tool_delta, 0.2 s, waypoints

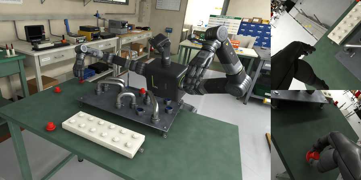R -359 520 1232, 0 100 -1, 9 -1 -100, 15, tips 16 29 124, 24 58 125, 5 61 126, -10 40 61, -21 40 55. L 273 276 721, 0 100 0, 66 0 75, 96, tips 15 12 123, 21 -106 124, 4 -106 125, -13 -107 122, -28 -104 102. Base. Camera 1411, 4 43 90, 100 -8 0

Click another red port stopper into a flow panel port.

R551520482500500491485t501521493i498490497m500488495r500500498l500501498 L500500500 B500500500
